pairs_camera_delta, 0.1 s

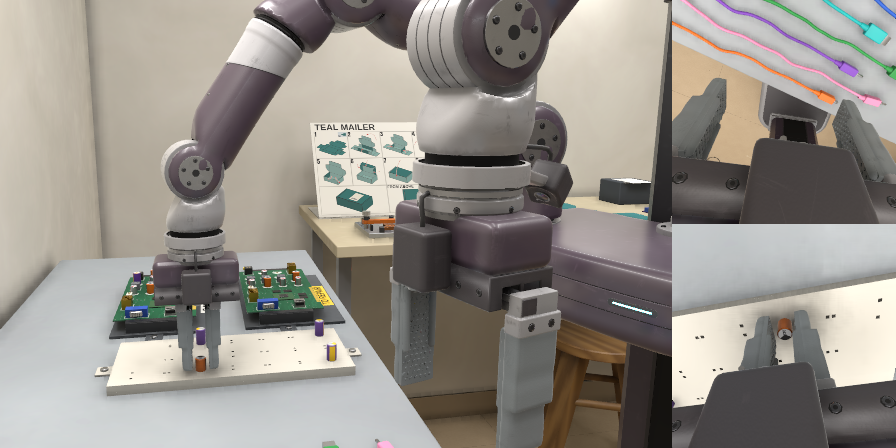R -162 158 759, 0 98 19, -98 4 -20, 19. L 82 110 414, 0 98 19, -48 -17 86, 94. Base. Camera 319, 0 -98 -19

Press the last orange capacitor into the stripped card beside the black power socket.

R: position x=+0 y=+0 z=+1 rotation rx=+0.0 ry=+0.0 rz=+0.1 | L: position x=+0 y=+0 z=+0 rotation rx=+0.0 ry=+0.0 rz=+0.1 | base forward=+0 left=+0 turn_left=+0.0
